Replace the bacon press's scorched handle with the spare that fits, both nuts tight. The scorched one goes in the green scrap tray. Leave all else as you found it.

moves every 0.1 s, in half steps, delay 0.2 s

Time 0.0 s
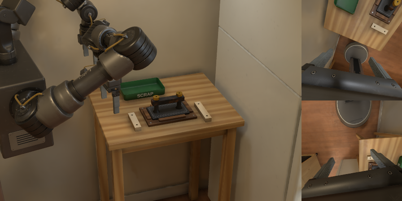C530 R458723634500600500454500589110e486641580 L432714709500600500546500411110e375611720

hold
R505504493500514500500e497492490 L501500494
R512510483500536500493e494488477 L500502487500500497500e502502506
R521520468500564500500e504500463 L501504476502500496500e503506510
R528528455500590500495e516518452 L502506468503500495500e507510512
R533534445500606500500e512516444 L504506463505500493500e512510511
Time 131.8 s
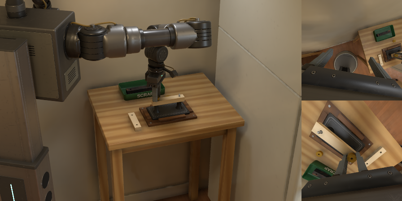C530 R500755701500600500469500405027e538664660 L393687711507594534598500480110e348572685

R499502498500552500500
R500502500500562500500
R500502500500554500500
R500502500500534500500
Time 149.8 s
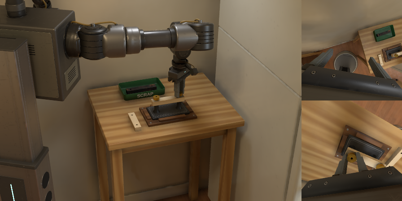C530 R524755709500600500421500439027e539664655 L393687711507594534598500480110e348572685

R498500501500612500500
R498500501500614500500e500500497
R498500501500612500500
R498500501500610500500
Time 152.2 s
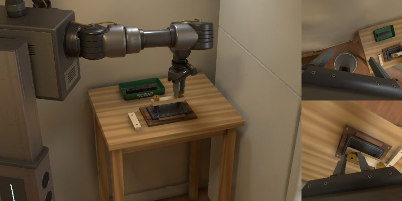C530 R524755709500600500459500409035e539663655 L393687712507594534598500480110e348572685

R499500498500388500500
R498500501500388500500
R500500500502388499500
R500500500502386499500e501490504
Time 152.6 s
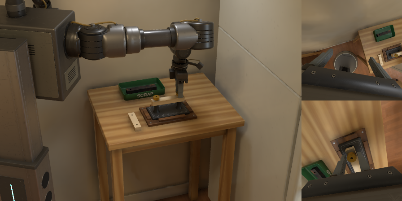C530 R524755708500600500537500407035e539662655 L393687711507594534598500480110e348572685

R500498500500386500500
R498498501500388500500
R500500500500386500500
R500500500500386500500
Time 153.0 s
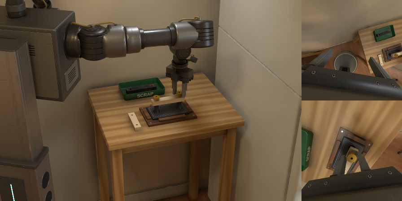C530 R524755709500600500596500471035e539661656 L393687711507594534598500480110e348572685

R500500500500386500500e499488506
R500500500500388500500
R500498500500388500500
R500500500500388500500
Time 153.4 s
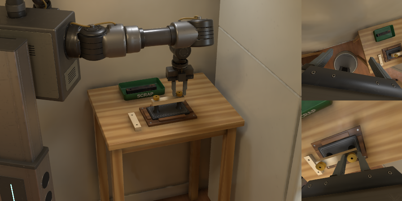C530 R524755709500600500591500541035e539659656 L394686711507594534598500480110e349572685

R500500500500386500500
R500500500500390500500
R498498501500404500500
R498498501500428500485
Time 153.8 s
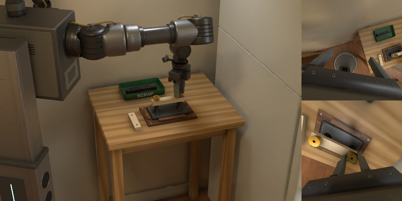C530 R524755709500600500535500593035e539659656 L393687711507594534598500480110e349572685

R500500500500484500500e501492502
R499500498500538500500
R499500498500580500500
R498498501500602500500
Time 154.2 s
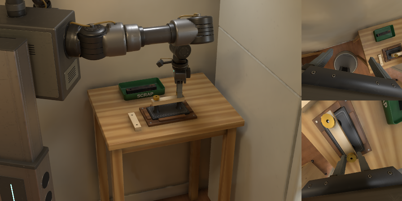C530 R524755709500600500510500600028e539658657 L393687711507594534598500480110e348572685

R498498501500612500500
R498498501500612500500
R498498501500614500504e500504497
R498498501500614500500
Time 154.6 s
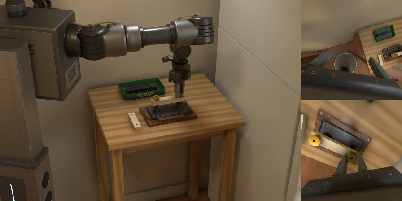C530 R524755709500600500568500573027e539660656 L394687711507594534598500480110e348572685

R498498501500612500500
R498498501500612500500
R498498501500612500500e500502497
R498498501500614500500
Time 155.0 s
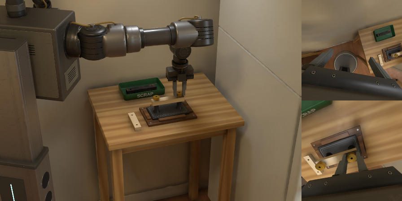C530 R524755709500600500600500492027e539661656 L394687711507594534598500480110e348572685

R498498501500612500500
R500498500500612500500
R500498500500612500500e501502494
R500498500500614500500
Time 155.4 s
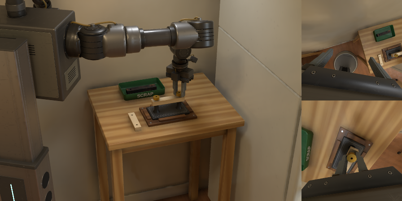C530 R524755709500600500571500430027e539662655 L394687711507594534598500480110e348572685

R500498500500614500500
R500498500500614500500
R500498500500612500500
R500498500500614500500e501500504
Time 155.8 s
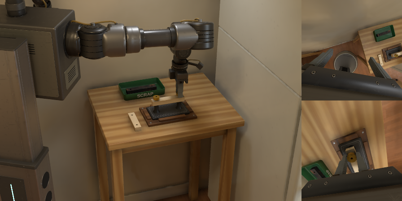C530 R524755709500600500499500400027e539663655 L393687711507594534598500480110e349571685

R500498500500614500500
R500498500500614500500
R500498500500614500500
R500498500500612500500
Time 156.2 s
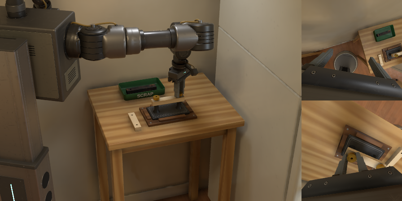C530 R524755709500600500427500431027e539664654 L393687711507594534598500480110e348572685

R500498500500612500500
R500498500500614500500e500498500
R500498500500614500500
R500498500500610500500
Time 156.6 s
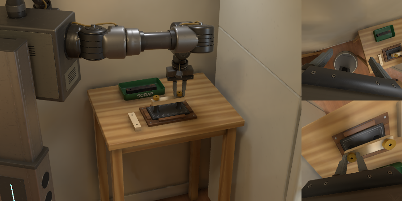C530 R524755709500600500400500504027e539665654 L393687712507594534598500480110e348572685

R499498498500596500500
R499498498500574500500
R497498500500542500500
R497498500500516500500
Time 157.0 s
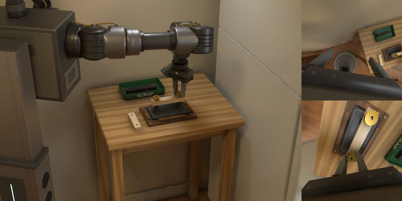C530 R524755709500600500428500569027e539666654 L394687712507594534598500480110e348572685

hold
hold
R499498498500472500510
R499498498500442500508
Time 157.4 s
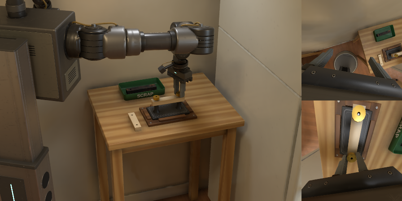C530 R524755709500600500437500578027e539666654 L394687711507594534598500480110e348572685

R499498498500414500500
R499498498500400500500e500492503
R500500500500390500500
R500500503500388500500
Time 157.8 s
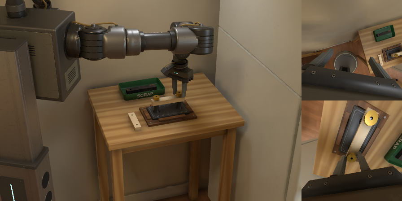C530 R524755709500600500410500543035e539666654 L393687712507594534598500480110e348572685

R498502501500388500500
R500500500500388500500e500492503
R499498498500386500500 Le497502500
R500498500500386500500
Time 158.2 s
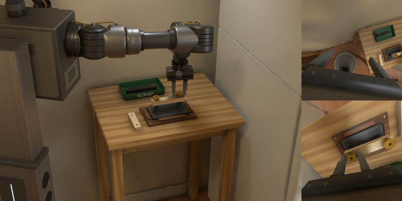C530 R524755709500600500410500457035e539665654 L394687712507594534598500480110e349572685

R499500498499386498500e500492503
R500498500500388500500
R500498500500388500500
R500500500500388500500
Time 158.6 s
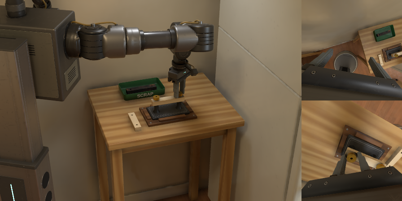C530 R524755709500600500469500405035e539663655 L393686711507594534598500480110e348572685

R500500500500386500500
R500500500500388500500e500490503
R500498500500386500500
R500498500500388500500
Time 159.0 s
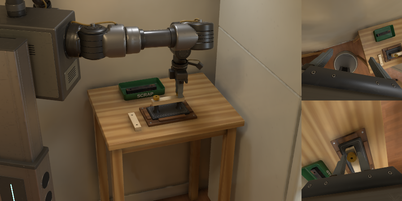C530 R524755709500600500546500411035e539662655 L393687711507594534598500480110e348572685

R498500501500386500500
R498500501500388500500
R500500500501388502500e501492502
R500500500501388502500
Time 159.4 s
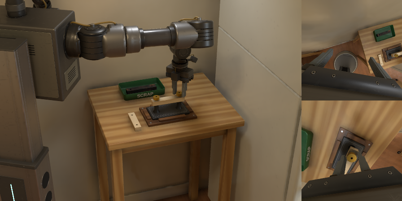C530 R524755709500600500593500463035e539661656 L393687711507594534598500480110e348572685

R499498498500386500500
R499498498500386500500
R500500500500386500500e498488504
R500500500500388500500
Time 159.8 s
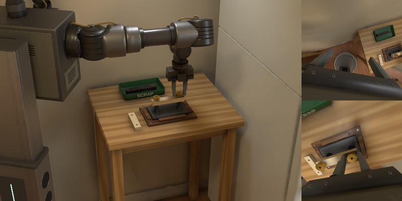C530 R524755709500600500591500540035e539660656 L393687711507594534598500480110e348572685

R500500500500388500500
R500500500500392500500
R500500500500406500500
R498498501500428500485
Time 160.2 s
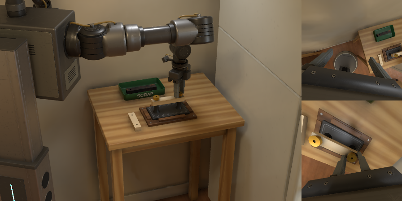C530 R524755709500600500526500596035e539658657 L393687712507594534598500480110e349572685

R498500501500484500500
R500500500500538500500
R500500500500580500500e502502499
R500500500500602500500
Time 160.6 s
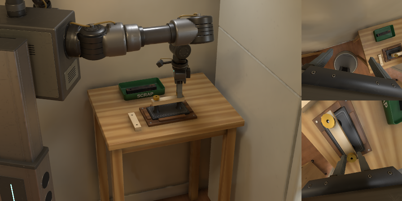C530 R524755709500600500503500600027e539659657 L393687711507594534598500480110e349572685

R500500500500612500500
R500500500500614500500
R500500500500612500500e502504499
R500500500500612500500
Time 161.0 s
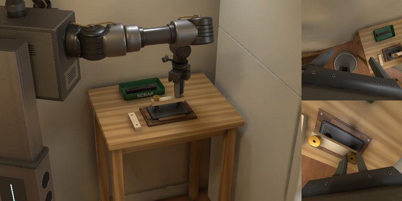C530 R524755709500600500568500573027e539660656 L393687711507594534598500480110e348572685

R499500498500612500500
R499500498500614500500
R499500498500614500500e501502494
R499500498500614500500
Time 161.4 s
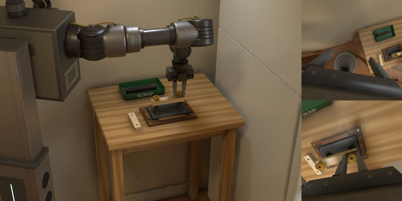C530 R524755709500600500600500503027e539661656 L393687712507594534598500480110e348572685

R499500498500612500500
R499500498500612500500
R497500500500614500500
R497500500500612500500e500502497
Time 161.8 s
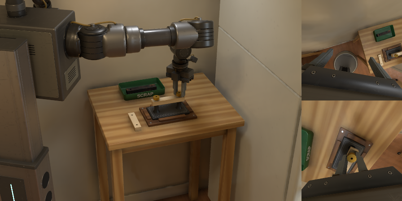C530 R525755709500600500571500430027e539662655 L394687712507594534598500480110e348572685

R497500500500614500500
R497500500500614500500
R497500500500612500500
R497500500500614500500
